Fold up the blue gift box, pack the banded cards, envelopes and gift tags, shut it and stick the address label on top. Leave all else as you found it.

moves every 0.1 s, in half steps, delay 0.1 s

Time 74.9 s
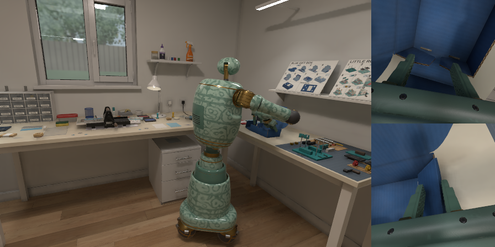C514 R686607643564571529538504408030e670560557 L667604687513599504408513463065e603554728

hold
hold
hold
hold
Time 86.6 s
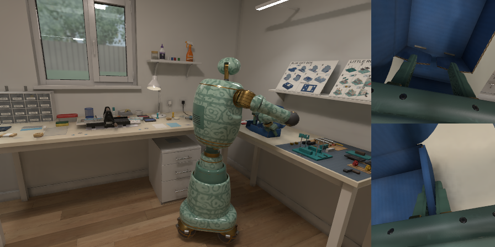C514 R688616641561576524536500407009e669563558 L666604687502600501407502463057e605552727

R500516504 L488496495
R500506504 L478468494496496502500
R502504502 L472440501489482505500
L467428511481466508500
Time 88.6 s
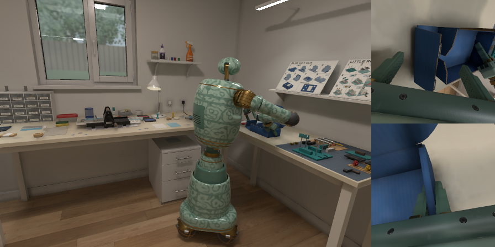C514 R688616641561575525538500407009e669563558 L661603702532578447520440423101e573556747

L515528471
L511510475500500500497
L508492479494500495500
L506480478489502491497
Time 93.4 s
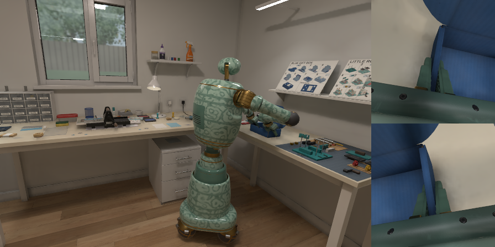C514 R688616641561576524537500407009e669563558 L669612688562574525537500407009e593563734

L502506498
L502514498
L502524498e505506494
L502534498
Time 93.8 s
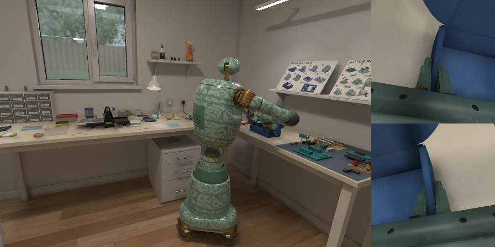C514 R688616641561576524537500407009e669563558 L669612688562574525537500407009e593563734

L500542498
L500550498500498502508
L500554498
L502540498498498504508
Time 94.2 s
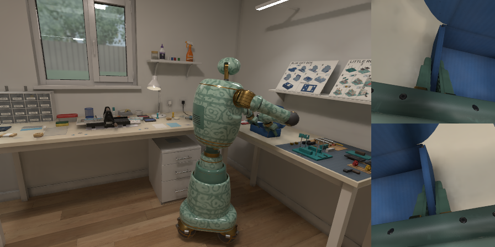C514 R688616641561576524537500407009e669563558 L669614688564573525537500407010e593564733

hold
L506528501502500496500
hold
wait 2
R494482501500498496524e504490498 L502498498502498496522
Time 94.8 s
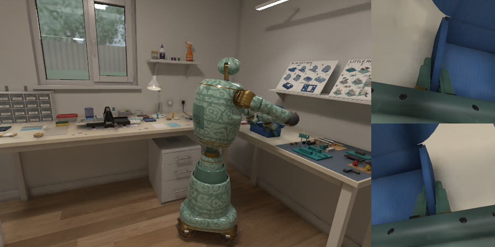C514 R688616641561576524537500407009e669563558 L669616688561576524537500407010e593563733

R486456499502498496525e508478497 L494468495502498496525
R472426495e508470497 L479426492
R461416492500502498500e510466505 L462402496502500496500
R458426518497506506500e512464541 L467416531500506504500
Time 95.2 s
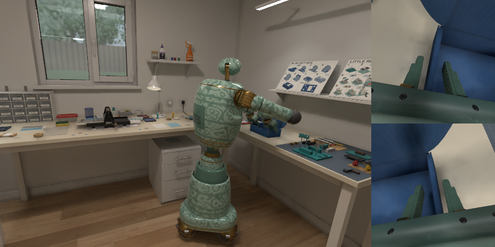C514 R685608640561575525537500407034e670559557 L667609687561575524537500407035e593561734

R463446553497512514506e512464580 L481442572497512512506
R470464579494514518500 L492464604494514518500
R473476590494516520503 L497478612494516518503
R473482590494518520500 L501482611494516518500
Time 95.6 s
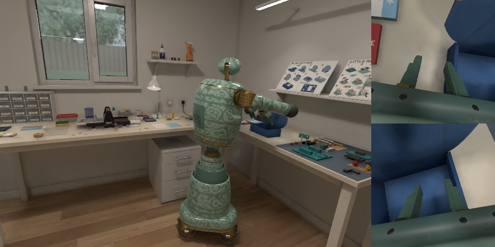C514 R677594652556581517529500404043e672551571 L662595703556581517529500404044e583550744

R475484586494516520500 L501482609496516518500
R479486572496512516500 L501486591497512514500
R485490551499508512500 L500490564497510510500
R491496525499504506500 L499494532499506506500
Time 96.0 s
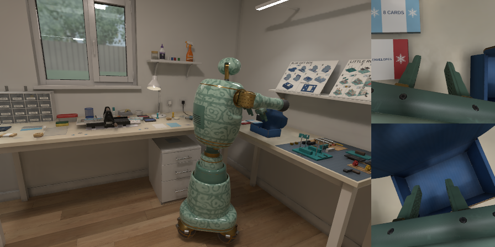C514 R672591669546588508519499402043e668546593 L662592723548587509519499402044e571545750

R497498508500502502500
hold
hold
R500500498
hold
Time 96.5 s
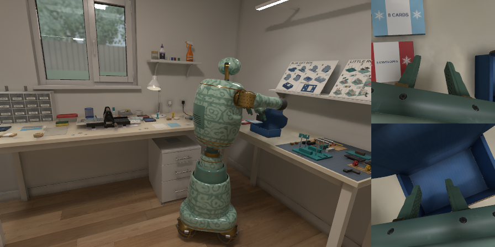C514 R671591671545589507517499401043e667545597 L662591726546588508517500401044e570544751

R500500496
R500498496
hold
hold
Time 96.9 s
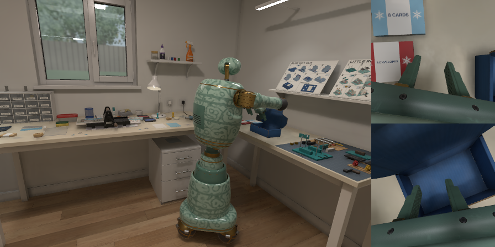C514 R671591670545589507517500401043e667545597 L662591726546588508517500401044e570544751

hold
L500498500 B501501504
B505505515
B510509530
B515513544
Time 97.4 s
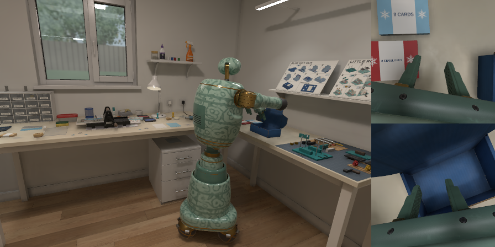C514 R670590675544589509520500402043e668545600 L660591730546588510520500402044e568544752

B518516553
B519518556
B519517554
B516515548
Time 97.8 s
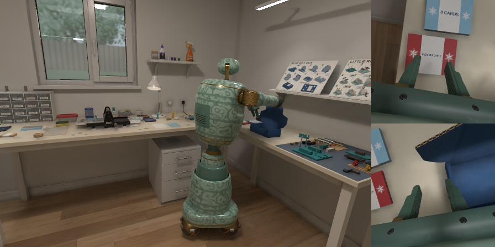C514 R663591702542589515535499406043e672545625 L644591755544588516535500406044e551544761

B512511536
R498498496 B507507521
hold
hold
